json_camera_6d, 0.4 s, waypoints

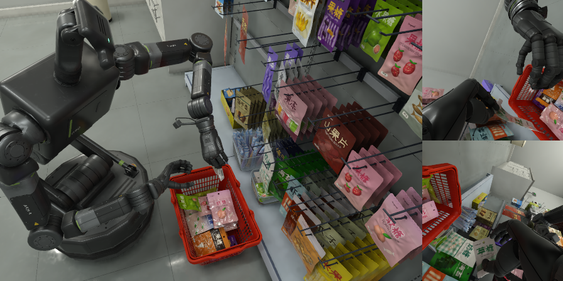R -83 141 1081, 91 8 40, -23 -69 68, 48, tips 15 15 124, 21 78 126, 4 78 125, -12 79 122, -27 81 109. L 20 89 1057, 37 64 68, -1 -72 69, 0, tips 4 -44 122, 20 -45 124, 4 -52 128, -13 -47 121, -27 -49 109. Camera 1370, 1 -69 -72
{"right": {"position": [-0.083, 0.141, 1.081], "rotation": [-0.331, 0.719, 0.611, -0.234, -0.690, 0.685], "gripper": 0.048, "thumb": [0.015, 0.015, 0.124], "index": [0.021, 0.078, 0.126], "middle": [0.004, 0.078, 0.125], "ring": [-0.012, 0.079, 0.122], "little": [-0.027, 0.081, 0.109]}, "left": {"position": [0.020, 0.089, 1.057], "rotation": [-0.930, 0.260, 0.259, -0.010, -0.724, 0.690], "gripper": 0.000, "thumb": [0.004, -0.044, 0.122], "index": [0.020, -0.045, 0.124], "middle": [0.004, -0.052, 0.128], "ring": [-0.013, -0.047, 0.121], "little": [-0.027, -0.049, 0.109]}}

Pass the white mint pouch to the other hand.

{"right": {"position": [-0.084, 0.142, 1.084], "rotation": [-0.344, 0.703, 0.623, -0.218, -0.705, 0.675], "gripper": 0.048, "thumb": [0.015, 0.015, 0.124], "index": [0.021, 0.079, 0.125], "middle": [0.004, 0.079, 0.125], "ring": [-0.012, 0.079, 0.122], "little": [-0.027, 0.082, 0.109]}, "left": {"position": [0.020, 0.089, 1.057], "rotation": [-0.930, 0.260, 0.259, -0.010, -0.723, 0.690], "gripper": 0.000, "thumb": [0.016, -0.057, 0.119], "index": [0.020, -0.040, 0.121], "middle": [0.005, -0.043, 0.123], "ring": [-0.012, -0.047, 0.121], "little": [-0.027, -0.049, 0.109]}}
